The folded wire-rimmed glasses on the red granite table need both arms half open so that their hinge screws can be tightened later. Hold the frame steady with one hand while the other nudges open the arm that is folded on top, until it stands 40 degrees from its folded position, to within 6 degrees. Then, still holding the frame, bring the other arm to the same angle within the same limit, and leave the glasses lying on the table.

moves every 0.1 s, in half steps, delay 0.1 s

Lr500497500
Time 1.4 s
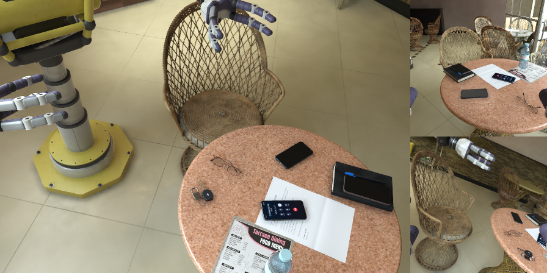C549 R389681436582507557555462426202t529383735i529616735m471616735r471384735e269772430 L544676528552507415414502448202t529617735i529383734m471383734r471616735e482626708

hold
Lr500485505
Lr500485504
Lr500485504
Lr500485503
Lr500485503
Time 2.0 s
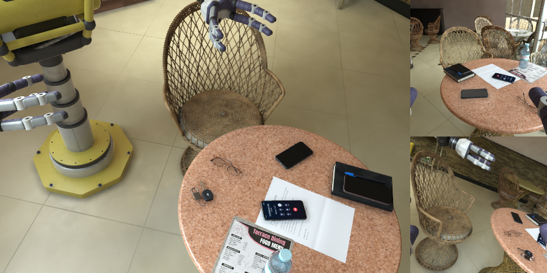C549 R389681436582507557555462426202t529383735i529616735m471616735r471384735e269772430 L544676528552507415414502448202t529617735i529383734m471383734r471597739e482626708

Lr500485503
Lr500485502
Lr500485502
Lr500485501
Lr500485501
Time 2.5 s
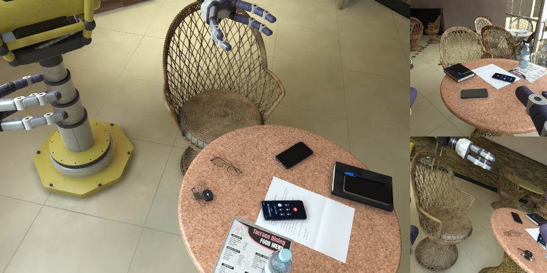C549 R389681436582507557555462426202t529383735i529616735m471616735r471384735e269772430 L544676528552507415414502448202t529617735i529383734m471383734r471574743e482626708

Lr500485500
Lr500485500
R511504501501500502500 L501506491504502499500r500485499
R530510501501500504500 L506514479508506499500r500485499
R552520499505500509500 L512526460514510498500r500485498
